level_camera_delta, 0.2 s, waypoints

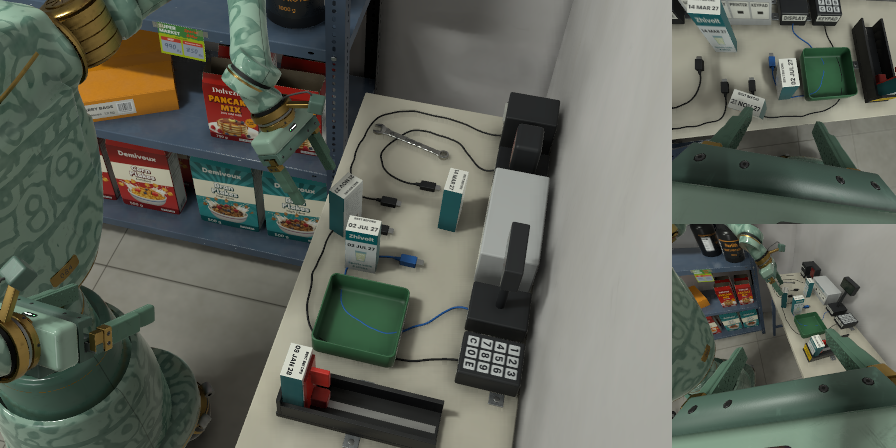R -268 759 500, 48 52 71, 88 -25 -41, 110. L -35 957 882, 45 85 -29, -54 0 -84, 84. Base. Camera 1124, 0 77 63, 100 0 0

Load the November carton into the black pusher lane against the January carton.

R500500500500500500500 L516515544501506501504 B500500500
